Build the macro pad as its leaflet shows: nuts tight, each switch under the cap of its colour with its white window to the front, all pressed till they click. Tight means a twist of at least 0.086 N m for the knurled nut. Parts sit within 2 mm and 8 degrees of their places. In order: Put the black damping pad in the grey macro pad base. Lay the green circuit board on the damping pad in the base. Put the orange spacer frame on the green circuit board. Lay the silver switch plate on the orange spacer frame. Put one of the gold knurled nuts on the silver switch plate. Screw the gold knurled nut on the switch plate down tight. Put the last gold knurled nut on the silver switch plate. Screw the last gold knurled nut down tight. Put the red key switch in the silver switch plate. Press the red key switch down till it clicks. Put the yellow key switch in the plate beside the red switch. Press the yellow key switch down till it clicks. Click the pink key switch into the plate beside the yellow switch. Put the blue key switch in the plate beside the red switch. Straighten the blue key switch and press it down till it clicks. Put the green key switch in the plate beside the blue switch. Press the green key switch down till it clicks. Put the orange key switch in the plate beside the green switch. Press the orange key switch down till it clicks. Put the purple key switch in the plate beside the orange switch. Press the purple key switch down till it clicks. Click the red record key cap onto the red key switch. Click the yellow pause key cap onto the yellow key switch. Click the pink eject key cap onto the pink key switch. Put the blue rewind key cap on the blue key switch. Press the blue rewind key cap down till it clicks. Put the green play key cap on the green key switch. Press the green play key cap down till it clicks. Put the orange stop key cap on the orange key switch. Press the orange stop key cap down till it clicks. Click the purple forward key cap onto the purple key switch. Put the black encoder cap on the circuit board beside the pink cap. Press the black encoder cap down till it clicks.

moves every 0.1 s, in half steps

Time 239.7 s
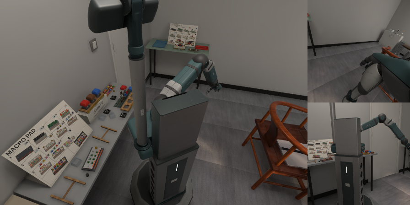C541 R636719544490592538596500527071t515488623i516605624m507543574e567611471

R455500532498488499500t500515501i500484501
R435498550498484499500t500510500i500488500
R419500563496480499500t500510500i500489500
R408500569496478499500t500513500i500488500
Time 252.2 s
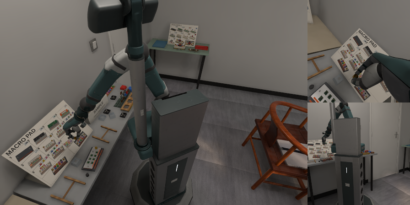C541 R392683386501599487400500495003t515533624i516559626m507545563e482571413

R562504401498476499500
R550524419498480499500
R535548443498486499500
R518560469
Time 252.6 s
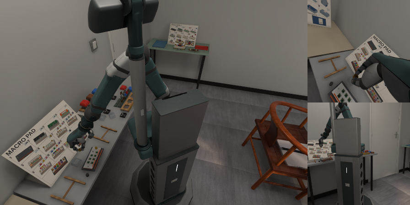C541 R401690373503599487401501483003t515533624i516559626m507545563e483571409

R506558487
R502556494
R501556498
R500558500
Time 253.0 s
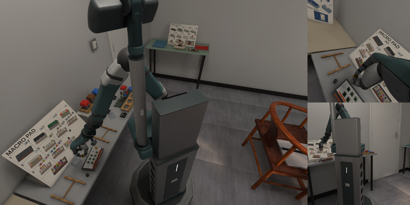C541 R402701372504599486401501483003t515533624i516559626m507545563e474576405

R500558500
R500556500
R500556500
R500556500
